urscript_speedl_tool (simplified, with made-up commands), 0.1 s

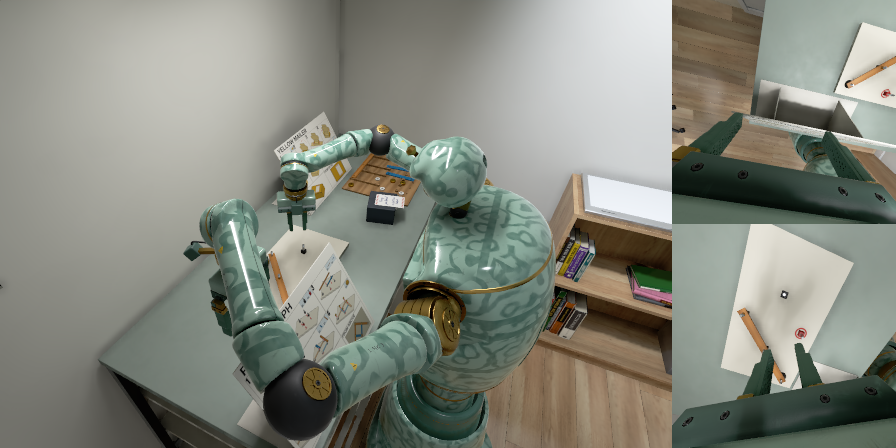R -114 739 904, -1 100 0, 99 1 14, 30. L -171 592 473, 0 100 0, 43 0 90, 110. Base. Camera 937, 0 63 78, 100 -1 0

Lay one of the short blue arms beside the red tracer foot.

right: speedl(in_tool([0.142, 0.149, -0.195, 0.00, -0.01, 0.38]), a=5)
right: rq_move(185)
left: speedl(in_tool([0.000, 0.000, 0.000, 0.00, 0.00, 0.00]), a=5)
left: rq_move(0)
set_base([0.000, 0.000, 0.00])
